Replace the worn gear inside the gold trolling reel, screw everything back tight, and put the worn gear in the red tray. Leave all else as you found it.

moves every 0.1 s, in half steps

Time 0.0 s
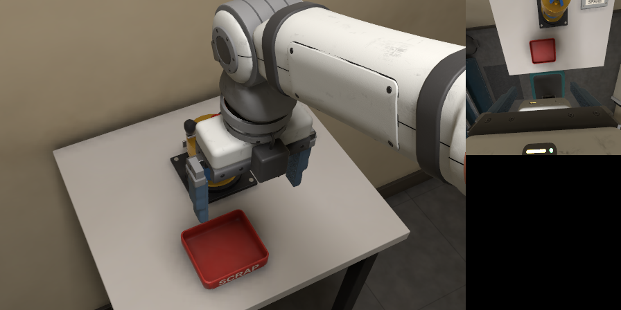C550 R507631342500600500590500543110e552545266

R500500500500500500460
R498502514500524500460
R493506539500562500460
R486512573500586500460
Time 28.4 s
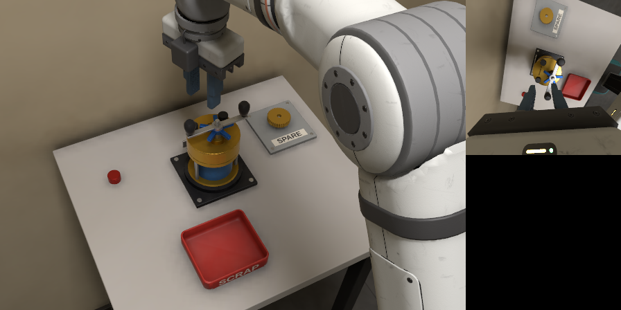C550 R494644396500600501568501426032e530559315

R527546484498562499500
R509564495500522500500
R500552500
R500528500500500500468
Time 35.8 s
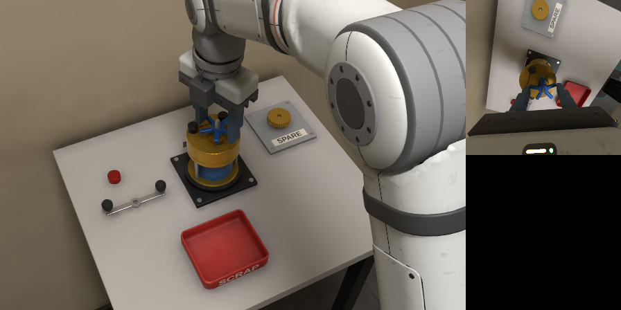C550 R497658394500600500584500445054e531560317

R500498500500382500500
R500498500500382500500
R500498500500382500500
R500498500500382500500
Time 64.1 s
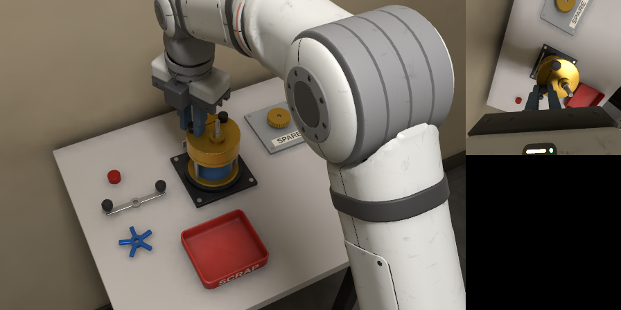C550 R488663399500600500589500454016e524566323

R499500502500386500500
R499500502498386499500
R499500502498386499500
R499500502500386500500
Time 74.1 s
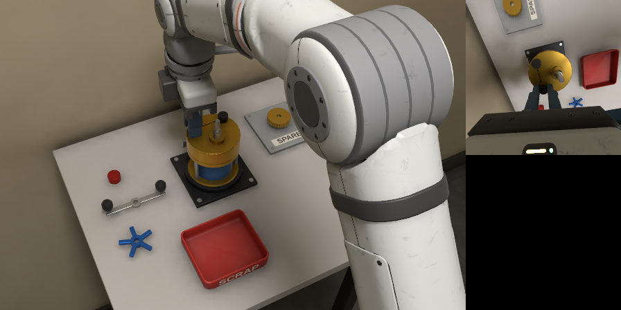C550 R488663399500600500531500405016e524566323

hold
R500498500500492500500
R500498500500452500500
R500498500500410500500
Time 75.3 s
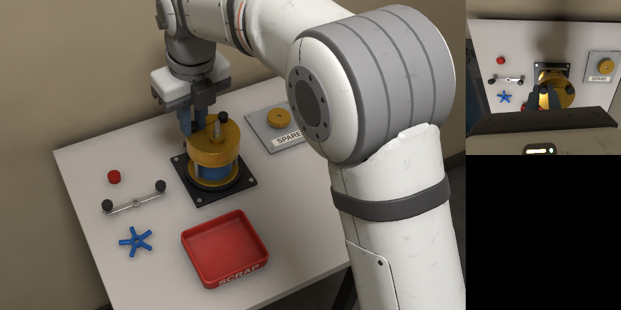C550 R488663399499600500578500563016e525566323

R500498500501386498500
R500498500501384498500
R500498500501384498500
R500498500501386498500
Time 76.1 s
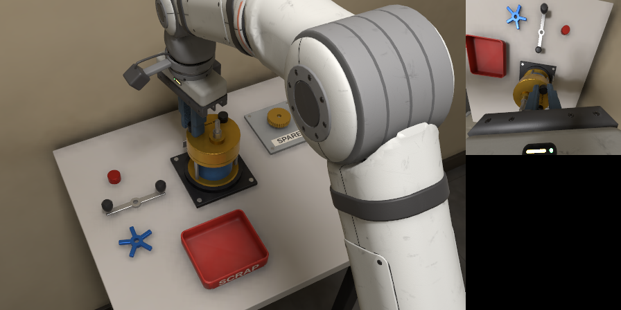C550 R488663399500600500428500569016e525566323

R500498500500386500500
R500498500500386500500
R500498500500386500500
R500498500500392500500
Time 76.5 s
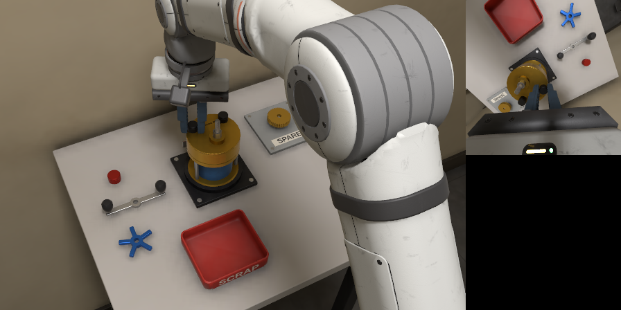C550 R488663399500600500400500492016e525566323

R500498500500432500500
R500498500500476500500
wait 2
R500498500500500500510
hold
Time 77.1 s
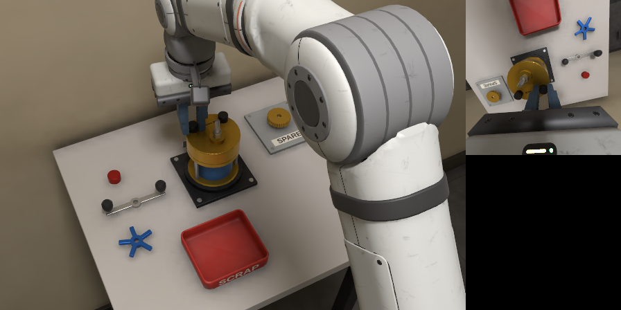C550 R488663399500600500404500472016e525566323

hold
hold
hold
hold
R500500500500524500500
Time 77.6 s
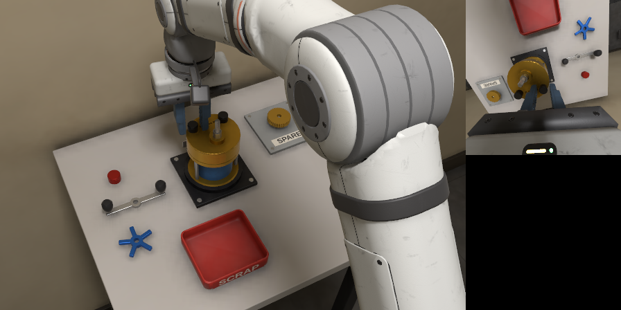C550 R488662399500600500404500472026e525566323

R500500500500568500500
R500500500500600500500
R500500500500610500500
R500500500500610500500
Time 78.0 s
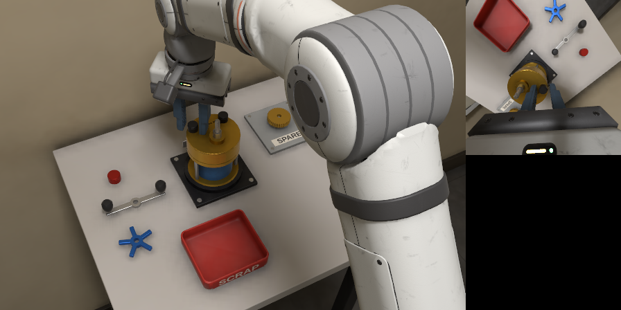C550 R487663399500600500406500535026e525566323

R500498500500610500500
R501498498500610500500
R501500498500610500500
R500500500500610500500
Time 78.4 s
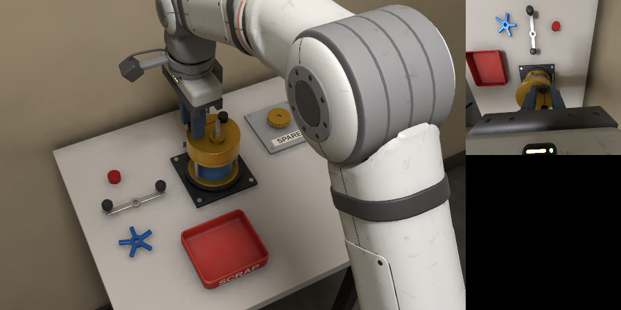C550 R488663399500600500461500592026e525566323

R500500500500610500500
R500498500500610500500
R500498500500612500500
R500500500500612500500
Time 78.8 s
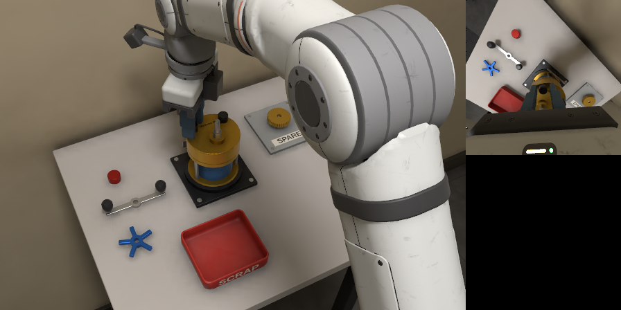C550 R488662399500600500532500595026e525566323

R500500500500610500500
R500500500500610500500
R500498500500610500500
R500500500500610500500
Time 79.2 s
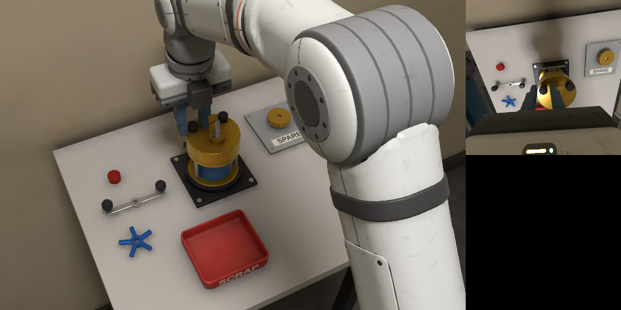C550 R488663399500600500591500541026e525566323

R500500500500610500500
R500500500500610500500
R501500498500610500500
R501500498500610500500
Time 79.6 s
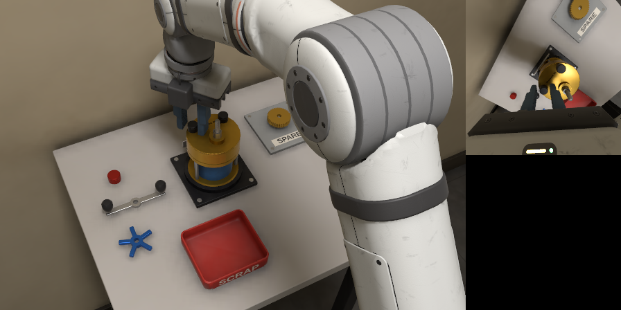C550 R487663399500600500588500452026e524566323

R500498500502612501500
R500498500502600501500
R500500500500578500500
R500500500500552500474
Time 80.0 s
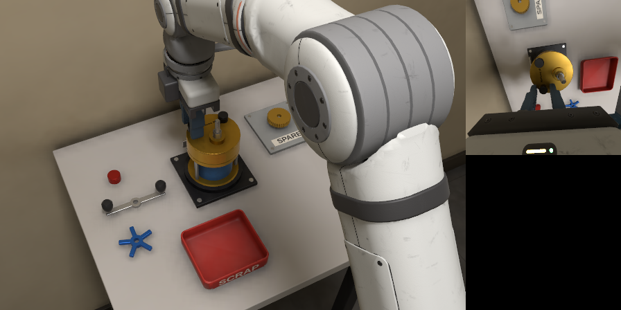C550 R488662399500600500540500408026e524566323

R500500500500524500500
hold
hold
hold
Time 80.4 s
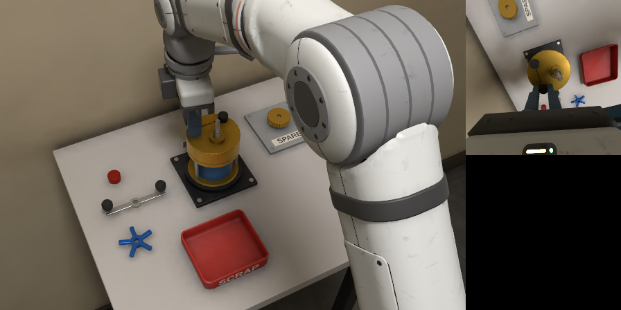C550 R488662399500600500524500403016e524566323

hold
R500500500500474500500
R500500500500428500500
R500500500500396500500
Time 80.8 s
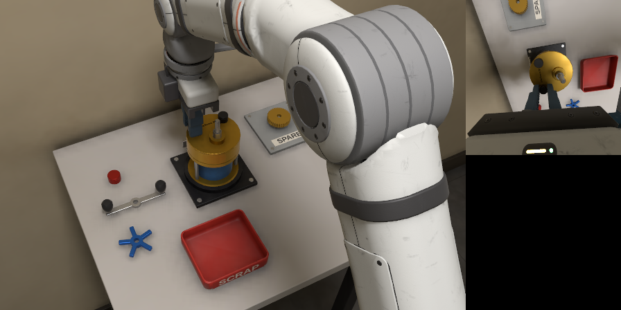C550 R488662399500600500547500412016e524566323

R500500500500386500500
R500500500500384500500
R500500500500384500500
R499500502500384500500
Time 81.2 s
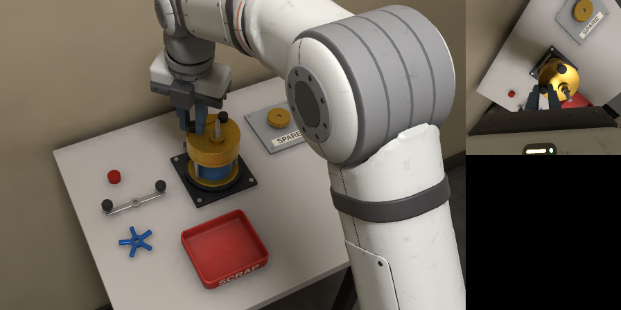C550 R488662399500600500595500467016e525566323

R499500502498384499500
R499500502498384499500
R499500502500384500500
R499498502500384500500
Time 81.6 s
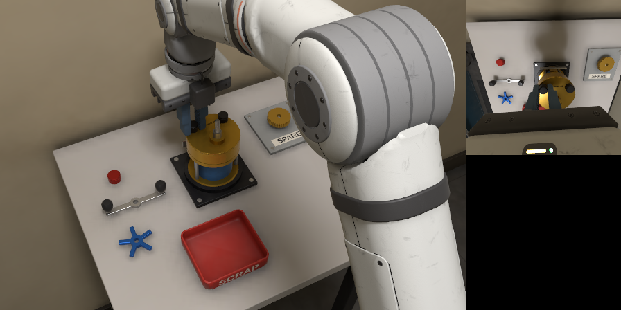C550 R488662399500600500580500560016e525566323

R499498502500384500500
R499498502500384500500
R499498502500384500500
R500498500500384500500
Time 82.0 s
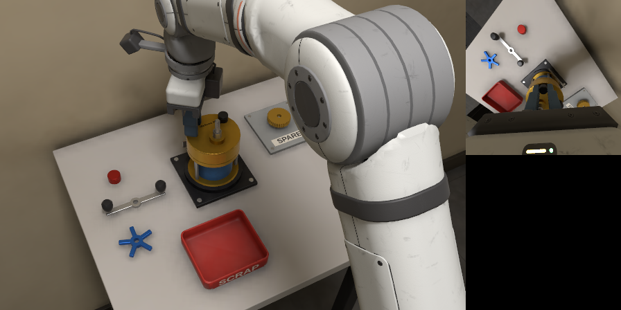C550 R488662399500600500507500600016e525566323

R500498500500384500500
R500498500500384500500
R500498500500384500500
R500496500500384500500
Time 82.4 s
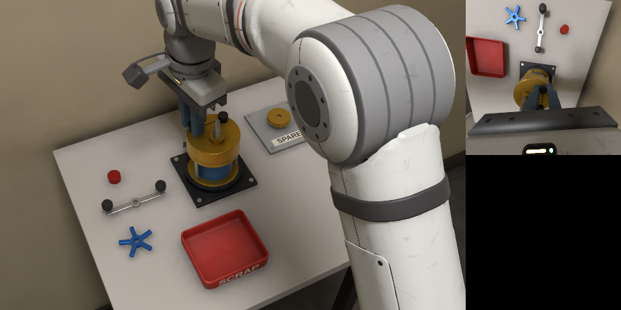C550 R488662399500600500429500570016e525566323

R500494500498384499500
R500492500498384499500
R500490500500384500500
R500492500500408500500
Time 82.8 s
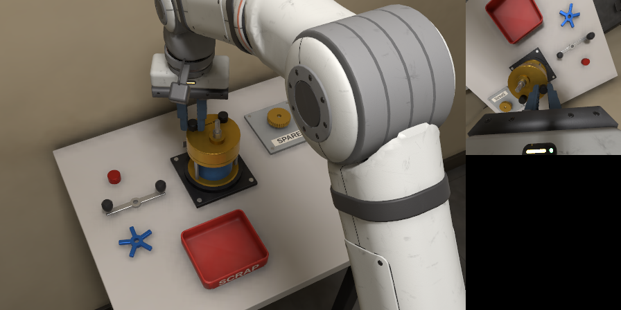C550 R488661399500600500400500502016e525566323

R500498500500454500500
hold
hold
R501490498
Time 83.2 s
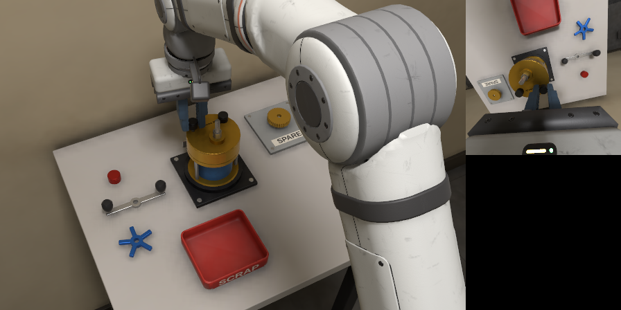C550 R487661399500600500404500472016e525566323

R501478498500508500500
R498466499500550500500
R497464501500594500500
R492466503500614500500
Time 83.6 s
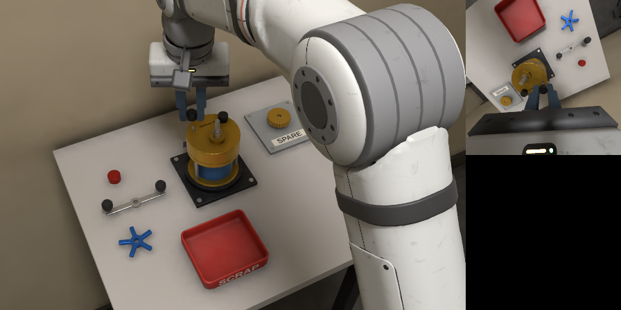C550 R487656399500600500400500497016e525564321

R486470502500616500500
R478484505500618500500
R473500505500618500500
R468520507500618500500
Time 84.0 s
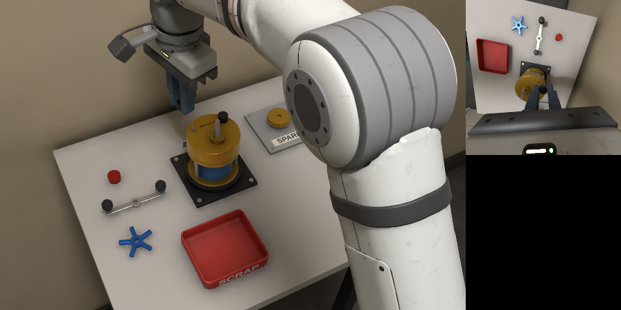C550 R483651400500600500441500581016e524565321

R464532507500618500500
R461544508500618500500
R461552508500618500500
R463556509502620501500
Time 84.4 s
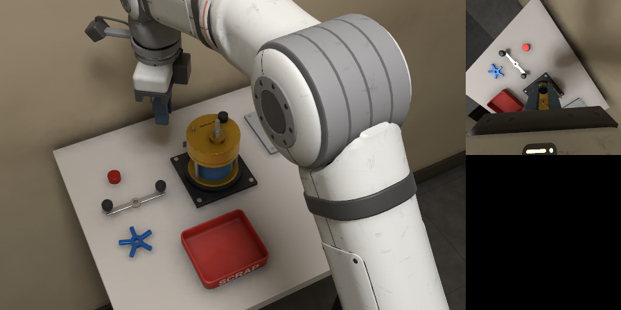C550 R476659401500600500514500599016e518571326

R464558507502618501500
R468560507500606500500
R468560507500590500500
R471558504502554501500
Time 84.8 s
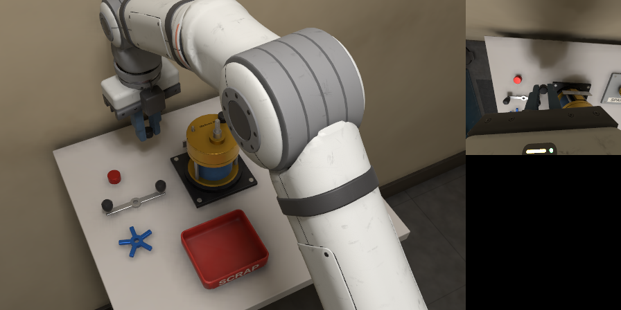C550 R467673403501600500586500551016e512579331

R477554502
R485546504
R489540504
R496534500
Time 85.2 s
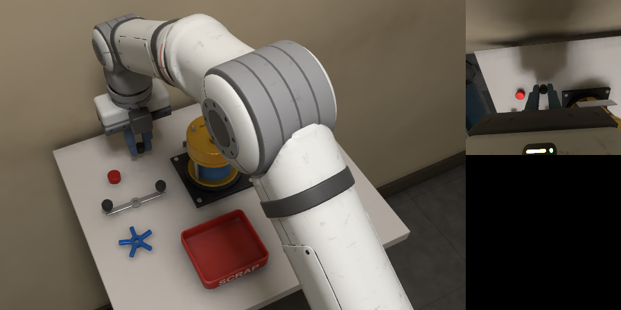C550 R464684404500600500590500544016e508584334

R498528499
R500524500
R500518500
hold
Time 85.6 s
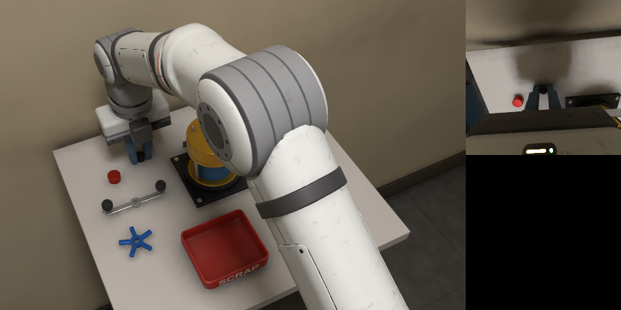C550 R463689404500600501590500544016e508586336

hold
R501502498498500499510
hold
R500500500
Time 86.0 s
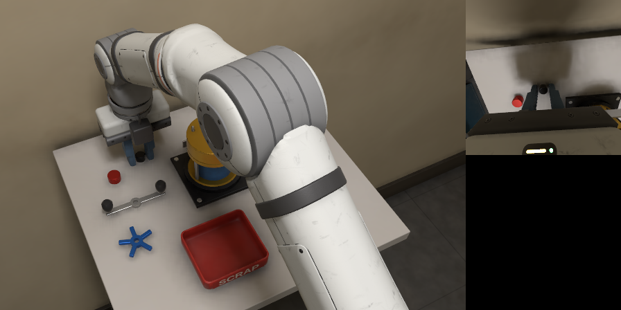C550 R463689404500600500590500544026e507587336

R500494500
R500480500
R500464500
R500464500
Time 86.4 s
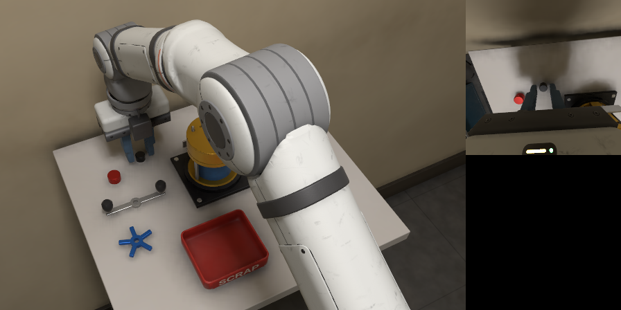C550 R463685404500600500590500544026e508585335

R503472499
R503474499
R504466497
R506462496
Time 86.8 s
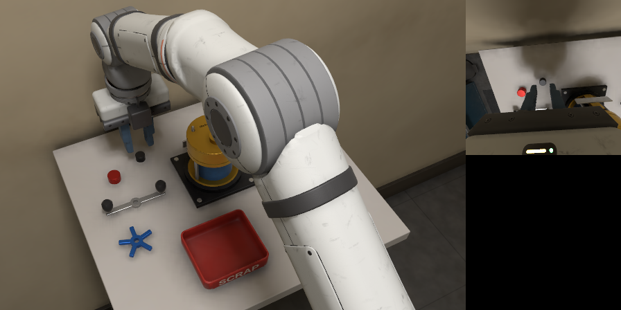C550 R464680404500600500590500544026e509582333

R509460495500504500500
R511458494500526500500
R513458491500550500500
R518460489500580500500
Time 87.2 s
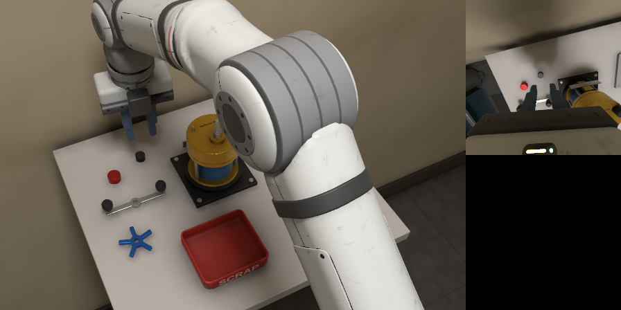C550 R466670403500600500596500526026e512577330

R521460488500604500500
R524462487500616500500
R526466488500618500500
R530468488500618500500
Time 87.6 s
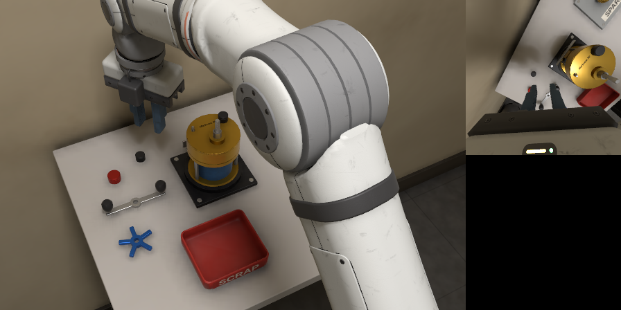C550 R471662400500600500585500448026e516572326

R535472487500616500500
R536474488500616500500
R539476492500618500500
R541480497500618500500
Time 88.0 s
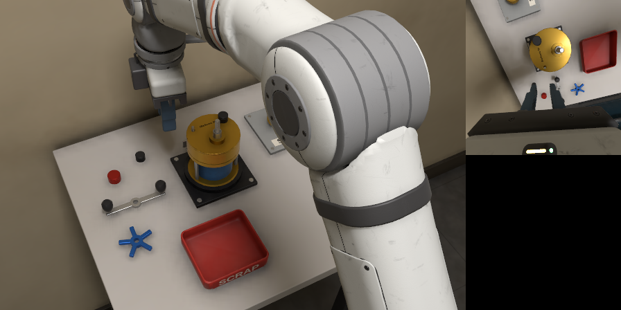C550 R478657398500600500526500403026e521566322

R541484502500618500500
R542490504500618500500
R542492509500612500500
R543496516501586498500
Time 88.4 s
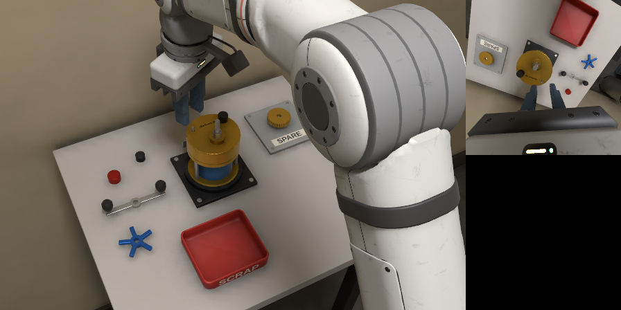C550 R488654398499600500434499425026e526564320

R542500519501558498500
R537504520500532500500
R534506518500514500500
R527510517500506500500
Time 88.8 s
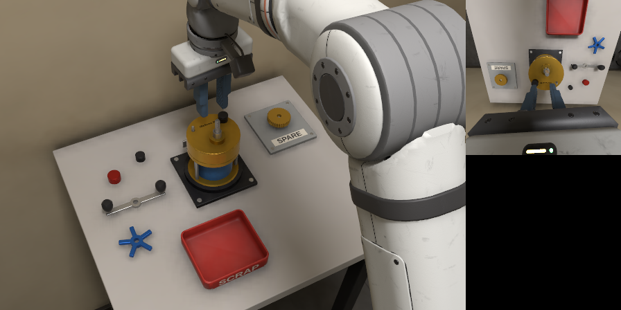C550 R495654402500600500416500446026e529564322

R520514514500504500500
R515516509
R510516507500502500500
R503520504
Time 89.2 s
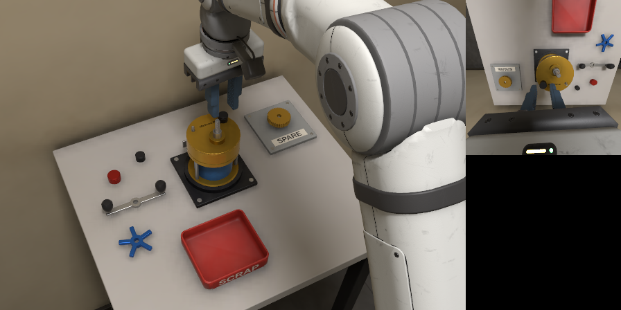C550 R500658405500600500414500449026e530565325

R500524500
R501524498
R500518500500500500474
R500510500
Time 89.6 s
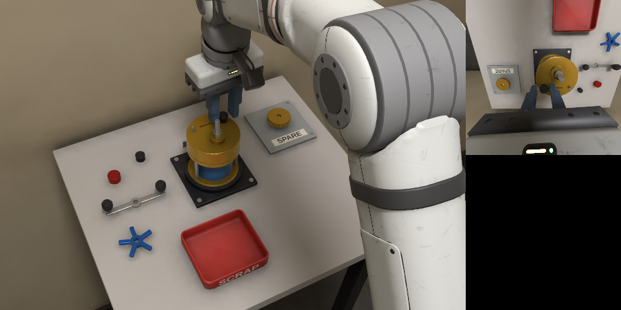C550 R500662405500600500414500449026e530567326

hold
hold
hold
hold
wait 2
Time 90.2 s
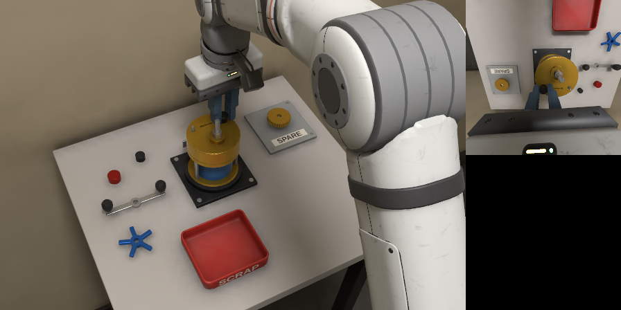C550 R499663405500600499414499449016e530567326

R500500500501452498500
R500500500501406498500
R502500501500388500500
R502500501500386500500
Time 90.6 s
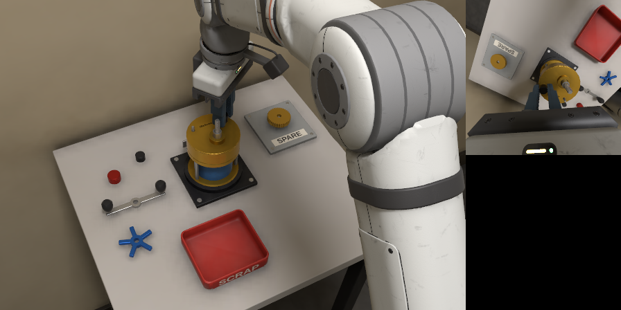C550 R499663405500600500453500412016e529567326

R502498501500386500500
R502498501500386500500
R502498501500386500500
R502498501500386500500
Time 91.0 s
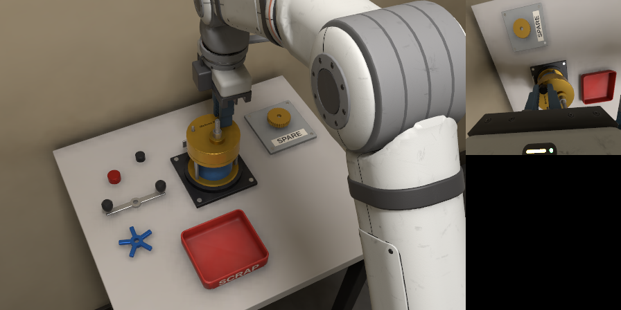C550 R499663405500600500535500406016e529567326

R502498501500386500500
R502498501500386500500
R502498501500386500500
R502498501500386500500
